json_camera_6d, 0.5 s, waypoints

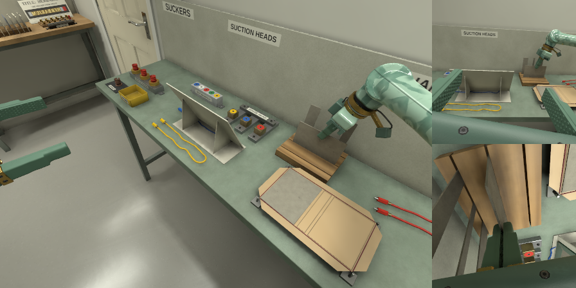R 326 -29 631, -24 49 84, -72 49 -49, 1. L -269 -29 331, 75 -42 51, 64 65 -41, 110. Base. Camera 540, 0 -70 -71
{"right": {"position": [0.326, -0.029, 0.631], "rotation": [0.656, 0.717, -0.234, -0.716, 0.493, -0.495], "gripper": 0.001}, "left": {"position": [-0.269, -0.029, 0.331], "rotation": [0.162, -0.636, -0.755, 0.639, 0.651, -0.411], "gripper": 0.110}, "base": [0.000, 0.000, 0.000]}

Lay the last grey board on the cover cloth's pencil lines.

{"right": {"position": [0.327, -0.041, 0.582], "rotation": [0.747, 0.659, -0.087, -0.604, 0.618, -0.503], "gripper": 0.000}, "left": {"position": [-0.270, -0.029, 0.331], "rotation": [0.162, -0.635, -0.755, 0.639, 0.651, -0.410], "gripper": 0.110}, "base": [0.000, 0.000, 0.000]}
